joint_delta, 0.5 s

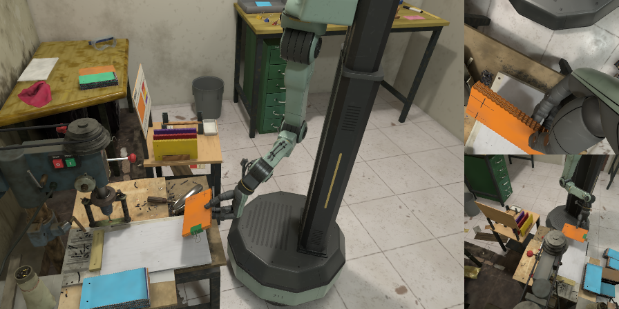R joints -75 -19 120 -27 -79 -120, 314 284 594, 90 30 -32, -33 -1 -94, 7, tips 20 42 149, 31 68 149, 8 68 149, -14 52 67. Torso joints 442. Base. Camera 60 1142 1561, 16 -77 -62, -97 -23 3

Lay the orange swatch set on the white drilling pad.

R522486500539532339493t502528490i497487495m499485492r500500500 B500500500
